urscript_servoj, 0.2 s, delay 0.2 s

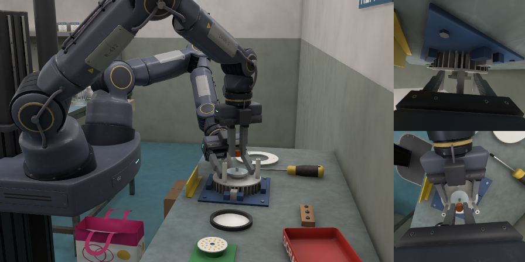R joints -15 50 23 90 -40 61 -61, 458 21 107, 0 0 -100, 87 49 0, 18. L joints 46 67 46 122 -21 -11 107, 455 27 50, 44 -78 -45, 87 49 0, 76. Torso joints 505. Base. Camera 543 -1013 415, -17 95 -24, 98 18 0
servoj([-0.2669, 0.8765, 0.3958, 1.5738, -0.7015, 1.0567, -1.0733]) # right
rq_move(214) # right
servoj([0.8088, 1.1632, 0.8083, 2.1359, -0.3698, -0.1906, 1.8742]) # left
rq_move(79) # left
set_torso([0.505])
set_base([0.000, 0.000, 0.0000])

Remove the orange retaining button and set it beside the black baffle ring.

servoj([-0.2684, 0.8664, 0.4015, 1.5660, -0.6929, 1.0753, -1.0804]) # right
rq_move(255) # right
servoj([0.7901, 1.1555, 0.7844, 2.1303, -0.3587, -0.1937, 1.8751]) # left
set_base([0.000, 0.000, 0.0001])
